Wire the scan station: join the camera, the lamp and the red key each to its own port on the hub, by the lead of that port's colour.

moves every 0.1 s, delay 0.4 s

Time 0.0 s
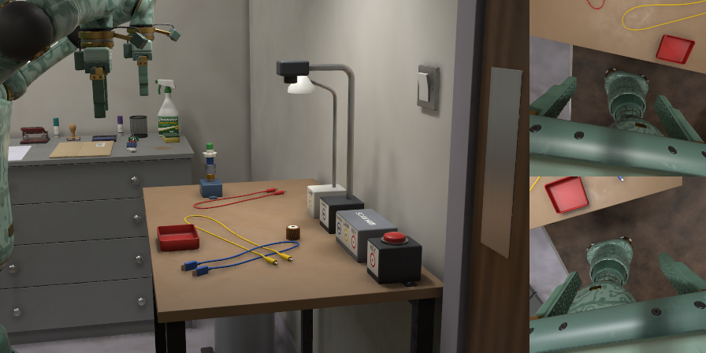C512 R418540592500600501517501402110e405499522 L423540682500600499519499402110e371501730

hold
R499500500
L499500500 B502498500
B505495500
B508492501
R501500499 B511490501
B513489500
L500499500 B515487500
B516484501
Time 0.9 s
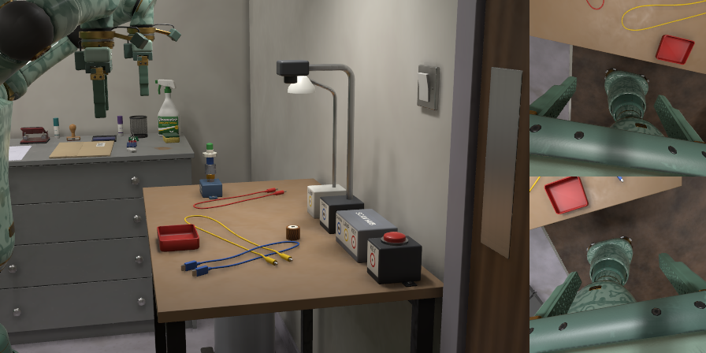C512 R419540591500600500517500402110e407499520 L424540681500600499519499402110e373501728

B518482501
B520481501
B523480501
B524478502
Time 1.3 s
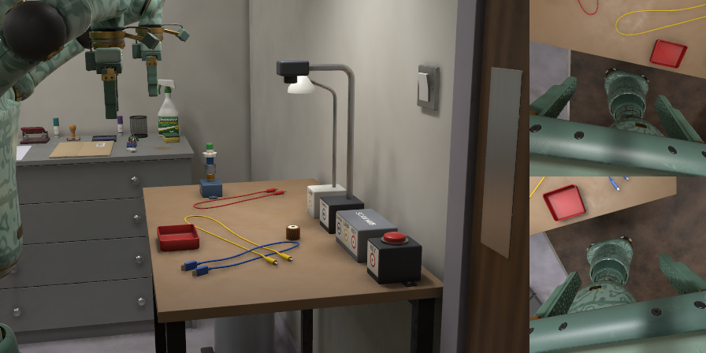C512 R425540588500600500517500402110e412499518 L430540678500600499519499402110e378501725

B524477502
B525476501
B526476501
B527476501
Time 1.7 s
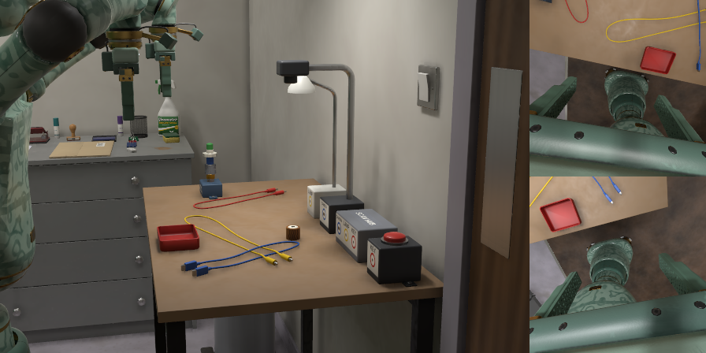C512 R435540581500600501518500402110e423499511 L440540671500600499519499402110e387501719

B526476501
B526476501
B526476502
B525476502
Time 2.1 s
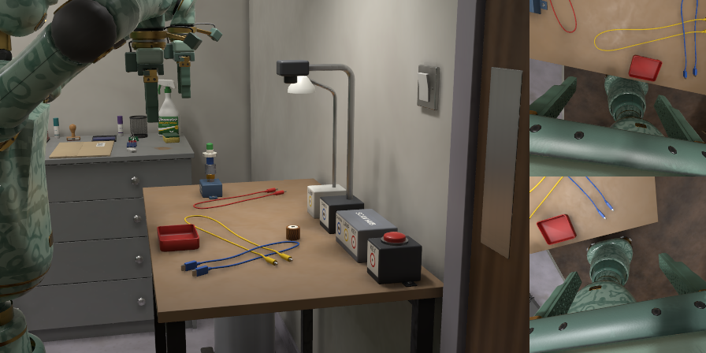C512 R448540574500600501518501402110e436499504 L452540664500600499519499402110e400501711

B524477501
B524478501
B523479501
B521481501
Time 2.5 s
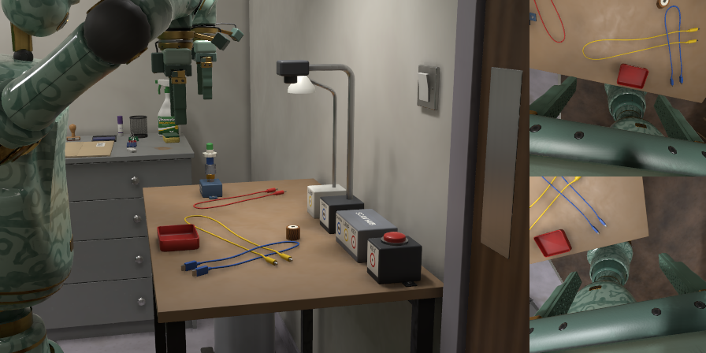C512 R461540566500600501519501402110e449499496 L465540656500600499520499402110e412501703

B518483501
B516484501
B515486501
B513488501
